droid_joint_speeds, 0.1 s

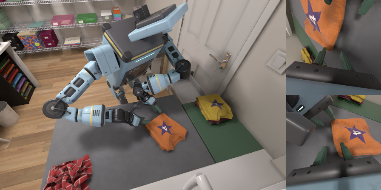R joints 52 75 -57 132 -102 28 -54, 372 -185 802, 29 73 -62, 93 -6 36, 44. L joints 110 -17 -114 102 55 -109 35, 371 -65 802, 61 31 -73, -78 6 -63, 45. Torso joints 384. Base. Camera 717 -516 1553, -51 46 -73, 67 74 0

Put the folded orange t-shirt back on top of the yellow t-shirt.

[0.06, -0.11, -0.02, -0.20, 0.27, 0.09, -0.23, 0.60, -0.01, 0.06, -0.03, -0.08, -0.10, 0.14, -0.06, 0.59, 0.000, 0.000, 0.000, 0.00]
